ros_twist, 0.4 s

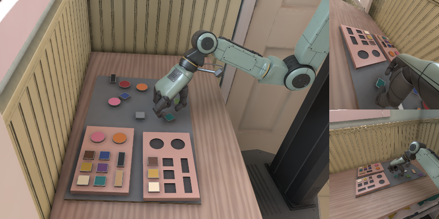R 552 -8 37, 0 1 -100, 90 43 1, 24, tips 23 26 129, 22 86 130, 8 53 89, -13 48 80. Camera 782 713 706, -21 -73 -65, -97 20 9

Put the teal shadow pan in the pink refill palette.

twist: {linear: {x: -0.001, y: -0.002, z: -0.004}, angular: {x: -0.01, y: 0.01, z: 0.00}}
gripper: {position: 0.024}
thumb: {thumb_x: 0.000, thumb_y: 0.000, thumb_z: 0.000}
index: {index_x: 0.000, index_y: 0.000, index_z: 0.000}
middle: {middle_x: 0.000, middle_y: 0.000, middle_z: 0.000}
ring: {ring_x: 0.000, ring_y: 0.000, ring_z: 0.000}
